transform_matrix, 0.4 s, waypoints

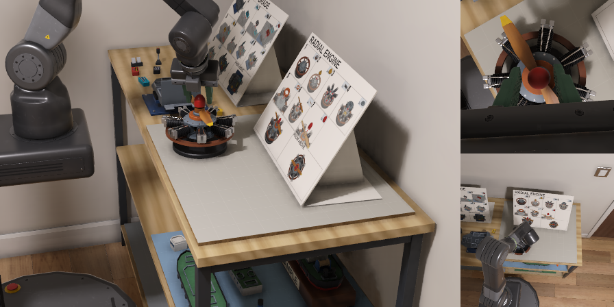R 441 -83 145, 20 45 -87, 92 -39 1, 41. Base. Camera 67 -1748 836, 24 86 -44, 97 -26 1
matrix: 0.338 0.920 0.199 0.441 0.803 -0.392 0.449 -0.083 0.491 0.008 -0.871 0.145; gripper: 0.041
base: 0.000 0.000 0.000

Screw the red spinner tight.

matrix: -0.080 0.996 -0.027 0.441 0.926 0.084 0.369 -0.083 0.370 0.005 -0.929 0.143
